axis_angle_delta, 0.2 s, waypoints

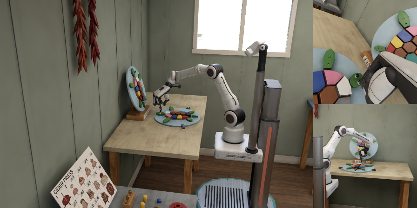R 643 -256 63, 2 1 -100, 82 58 2, 0, tips 30 62 114, 25 65 176, 9 62 106, -14 57 94, -32 55 84. Base. Camera 213 2207 1032, 17 -92 -35, -98 -19 1

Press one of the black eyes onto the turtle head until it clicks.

position: -0.3 -0.1 -2.2; rotation: -0.22 0.70 -0.68 1.1; thumb: 0.0 0.0 0.0; index: 0.0 0.4 0.2; middle: 0.0 0.0 0.0; ring: 0.0 0.0 0.0; little: 0.0 0.0 0.0
base: 0.0 0.1 0.0
